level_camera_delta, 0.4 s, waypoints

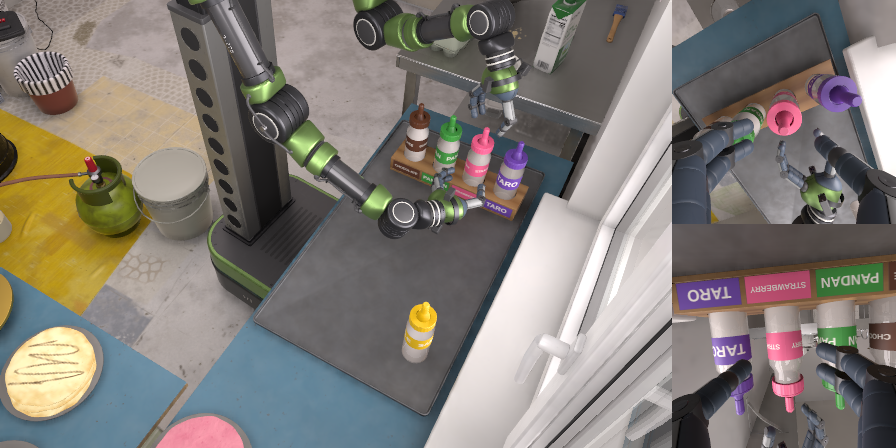R 304 1022 908, 51 21 83, -85 0 52, 64, tips 0 -41 145, 12 40 147, -12 40 147. L 348 890 980, 0 100 1, 48 1 -87, 60, tips 0 39 145, 12 -38 146, -12 -38 147. Base. Camera 1137, -1 79 61, 100 1 0

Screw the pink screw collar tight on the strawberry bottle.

R537514561501499500501t500500500i500500500 L500564501499500500498t500499500i500500500m500501500 B500500500
